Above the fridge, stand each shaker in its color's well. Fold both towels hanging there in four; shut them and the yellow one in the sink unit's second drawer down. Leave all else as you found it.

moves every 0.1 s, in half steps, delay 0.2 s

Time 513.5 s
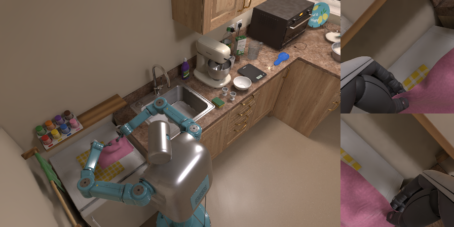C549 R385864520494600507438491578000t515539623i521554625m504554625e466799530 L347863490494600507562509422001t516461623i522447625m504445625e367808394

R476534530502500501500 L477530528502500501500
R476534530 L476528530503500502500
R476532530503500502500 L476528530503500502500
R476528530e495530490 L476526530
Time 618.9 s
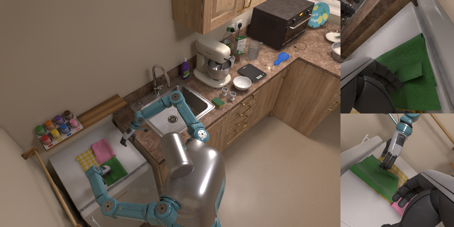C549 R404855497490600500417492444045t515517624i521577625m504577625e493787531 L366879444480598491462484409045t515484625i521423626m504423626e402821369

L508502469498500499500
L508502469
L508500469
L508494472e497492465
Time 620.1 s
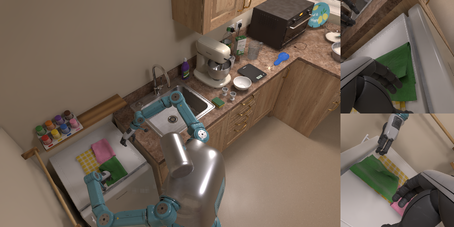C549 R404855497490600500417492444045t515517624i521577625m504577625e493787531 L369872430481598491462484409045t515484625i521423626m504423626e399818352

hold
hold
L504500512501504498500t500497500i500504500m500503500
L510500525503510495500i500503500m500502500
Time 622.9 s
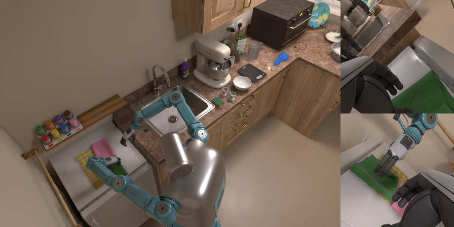C549 R404855497490600500417492444045t515517624i521577625m504577625e493787531 L381873460501600507426505432037t515479624i521427625m504427625e414814400

L501508498
L502506501e507498512
hold
hold
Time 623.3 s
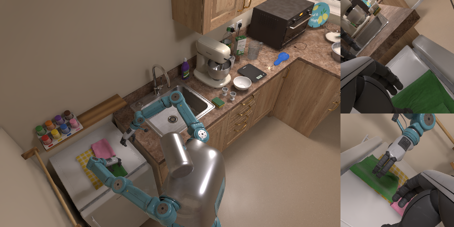C549 R404855497490600500417492444045t515517624i521577625m504577625e493787531 L381874459501600507426505432037t515479624i521427625m504427625e413816398

hold
hold
hold
L500500507503500502500e489508484
L503502514507502507500e477518466
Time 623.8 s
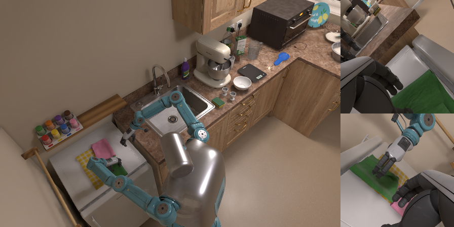C549 R404855497490600500417492444045t515517624i521577625m504577625e493787531 L381875460501600507426505432037t515479624i521427625m504427625e414816399

L506506520512504510500e475526450
L511506526516504513500e478528453
L515508529517504514500e484526459
L514508526517502514500e490524467
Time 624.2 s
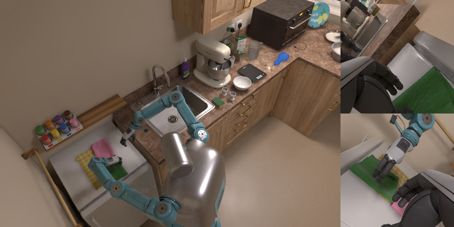C549 R404855497490600500417492444045t515517624i521577625m504577625e493787531 L382875463496599513425505434037t515479624i521427625m504427625e410819393

L510512521512502508500e501516487
L505516515507502504500
L502516511
L501510506
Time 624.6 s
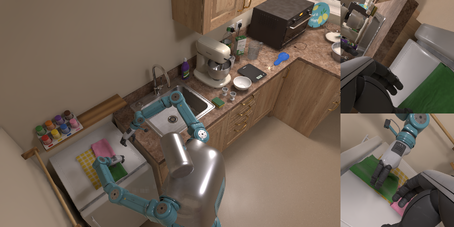C549 R405855497490600500417492444045t515517624i521577625m504577625e493787531 L384877469488597523423506436037t515479624i521427625m504427625e408823387

L500506500
hold
L500500500
hold
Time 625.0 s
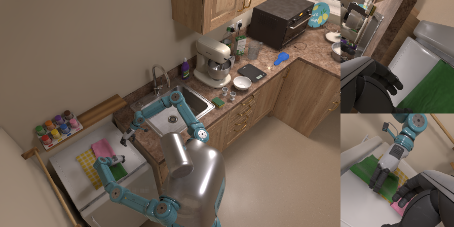C549 R405855497490600500417492444045t515517624i521577625m504577625e493787531 L385879470488596524423506436037t515479624i521427625m504427625e409824388

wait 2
L500502500
L500506500
L500508500
L500508500
L500508500
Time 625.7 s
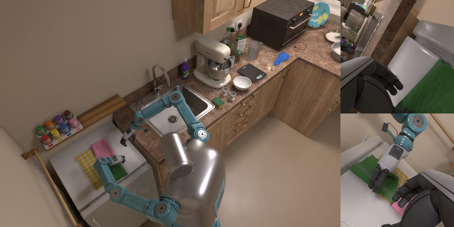C549 R404855497490600500417492444045t515517624i521577625m504577625e493787531 L385880470488596524423506436037t515479624i521427625m504427625e409825388

L500508500
L500508500
L500508500
L500506500
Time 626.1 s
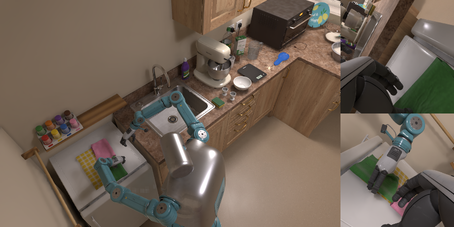C549 R404855497490600500417492444045t515517624i521577625m504577625e493787531 L385882470488596524423506436037t515479624i521427625m504427625e410825389

hold
hold
L500502500502500497500t500501500
L499502497509502494500
L498502496513504491500
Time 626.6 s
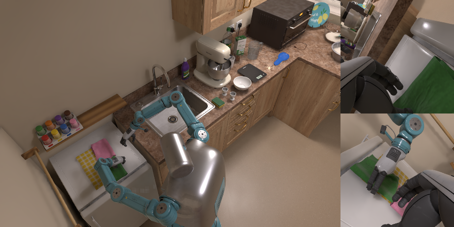C549 R405855497490600500417492444045t515517624i521577625m504577625e493787531 L385882470488596524423506436037t515479624i521427625m504427625e410826389

L498500496513504491500
L499502497512504493500t500499500i500501500
L498504496t501493499i500505499m500503499
L496506495t500496500i500504500m500504500
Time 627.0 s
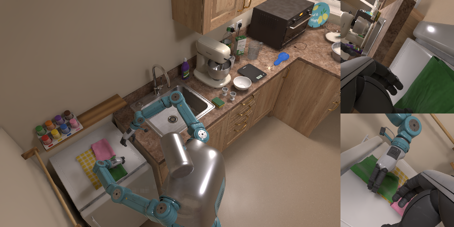C549 R405855497490600500417492444045t515517624i521577625m504577625e493787531 L385882469494595532422515439037t515479624i521427625m504427625e411827389

L498504496t501496500m500502500
L498502499t500502501i500500501
L497502498t501501500m500501500
L497502498t501496499i500504499m500503499
